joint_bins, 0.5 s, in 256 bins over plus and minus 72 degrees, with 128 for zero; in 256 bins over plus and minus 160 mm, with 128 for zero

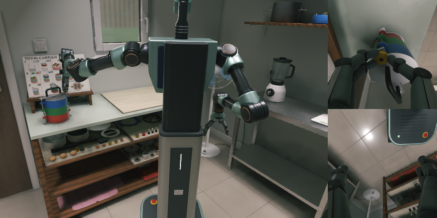R joints -50 17 139 11 -88 -77, 162 -267 794, 0 0 -100, 0 100 0, 126, tips 0 -75 146, 12 74 147, -12 74 147. L joints 22 67 65 51 -101 1, 408 714 997, -7 15 -99, -90 -43 0, 16, tips 0 17 144, 12 -15 145, -12 -17 146. Torso joints 742. Base. Camera -1075 155 1465, 92 -7 -38, -6 -100 3

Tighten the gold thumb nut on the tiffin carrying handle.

128 128 128 128 128 128 255 128 128 128 128 128 128 128 128 128 106 143 136 153 147 82 2 128 130 129 128 126 129 128 126 129 128 128 128 128
